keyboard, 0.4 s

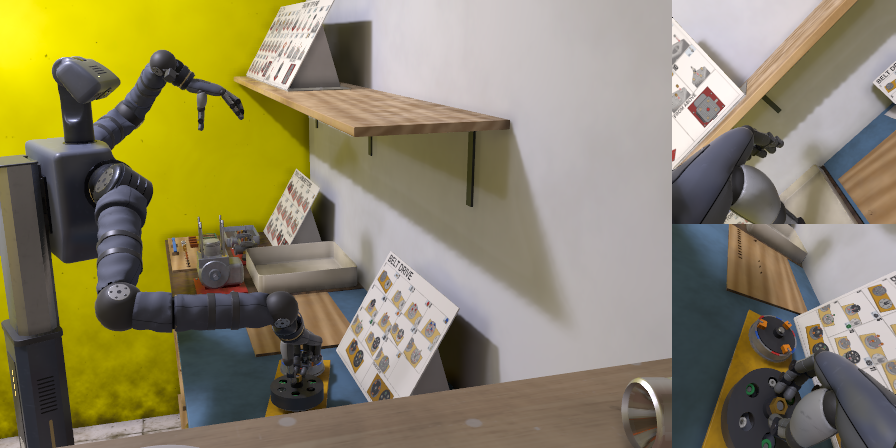R -97 729 1452, 0 100 0, 34 0 94, 24, tips 14 28 124, 24 67 125, 6 66 125, -10 40 64, -21 39 58. L -332 235 2052, 23 97 10, -96 25 -12, 96, tips 15 12 123, 21 -106 124, 4 -106 125, -13 -107 122, -28 -104 102. Camera 1609, 0 26 97, 100 1 0

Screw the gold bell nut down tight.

R> a1 w1 q47 x6 thumb 1 4 0 index 0 -3 0 middle 0 -3 0 ring 0 0 1 little -1 0 1
